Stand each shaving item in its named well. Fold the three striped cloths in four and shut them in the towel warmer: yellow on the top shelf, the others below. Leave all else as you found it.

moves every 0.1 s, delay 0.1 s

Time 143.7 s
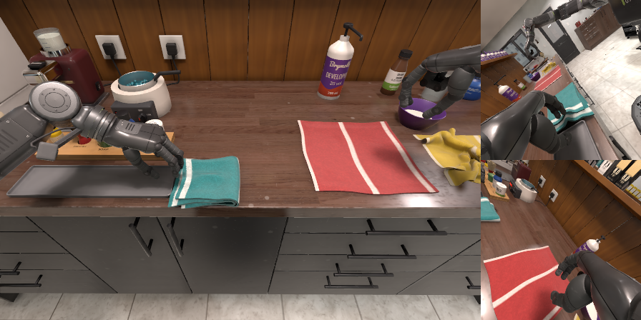C544 R584563355495600508450490586029t515525624i524569625m506569625r490540566l479539559e626536260 L453595341527596501404527496034t515478624i524429625m507429626r490460566l479461559e377575281 E500539

L494481502500490504500
L494481502500490504500
L493482502500490503500e495487497
L494482503500490503500e496486498
L495483503499490503500
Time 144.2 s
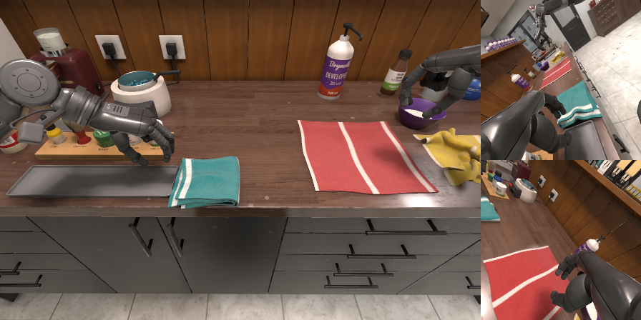C544 R584563355495600508451490586029t515525624i524569625m506569625r490540566l479539559e626536260 L450586342520598505404521479034t515478624i524429625m507429626r490460566l479461559e374569279 E500539

L496482504499489503500
L496483504499489503500
L496484504499490503500
L496484503499490503500
L496484503499490503500
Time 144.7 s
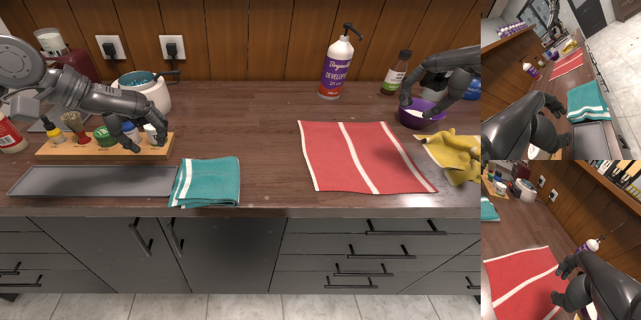C544 R584563355495600508451490586029t515525624i524569625m506569625r490540566l479539559e626536260 L447578345514599506409515461034t515478624i524429625m507429626r490460566l479461559e373564280 E500539

L496483504499490502500
L497485504499491502500
L497487503500492502500
L498491501500494502500
L499494500
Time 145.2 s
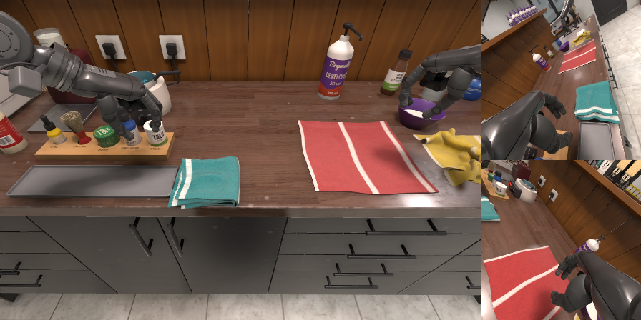C544 R584563355495600508451490586029t515525624i524569625m506569625r490540566l479539559e626536260 L446571347509599506416511447034t515478624i524429625m507429626r490460566l479461559e374559281 E500539

L500496499500499500500
L499498499500499500500
hold
L499499499
hold
B500497500
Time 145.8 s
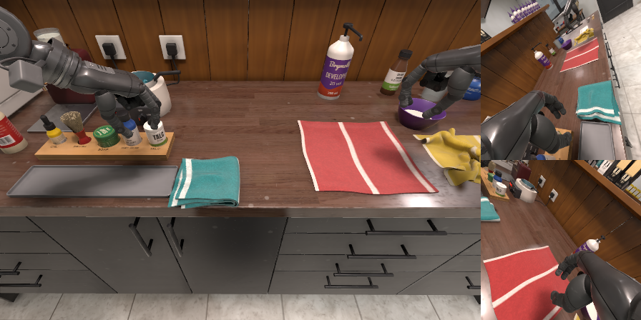C544 R584563355495600508451490586029t515525624i524569625m506569625r490540566l479539559e626536260 L445570348508600506417510445034t515478624i524429625m507429626r490460566l479461559e374558281 E500539

B499490500
B498480500
B498470500
B497459499
B497451499
